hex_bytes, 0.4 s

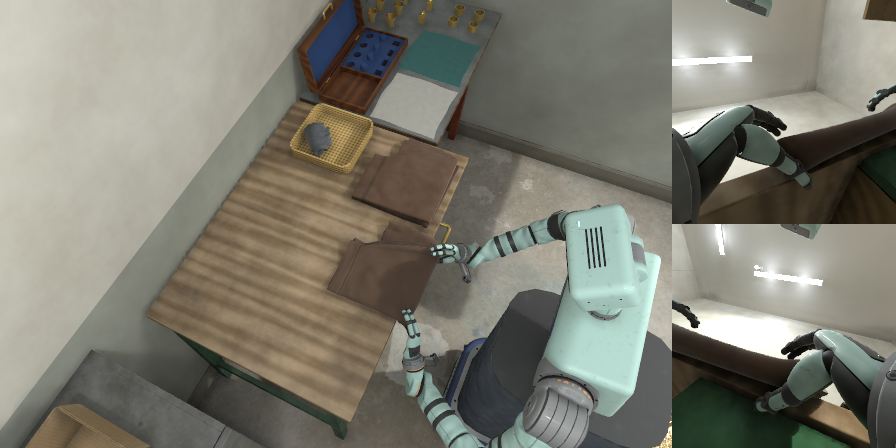R 222 1348 653, -97 -7 -24, 9 -100 -4, 69, tips 13 -2 105, 18 79 106, 4 81 105. L 129 1346 466, -32 -7 95, -8 100 4, 69, tips 12 2 104, 18 -80 106, 4 -80 105. Base. Camera 2148, -4 86 50, 100 5 0

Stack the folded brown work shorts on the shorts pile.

7E07FB8318AF80089F3DF8028548067FF7DA80A8017E18007DB80883175780475A2AD80181C8047FF80C80280182C801800800800
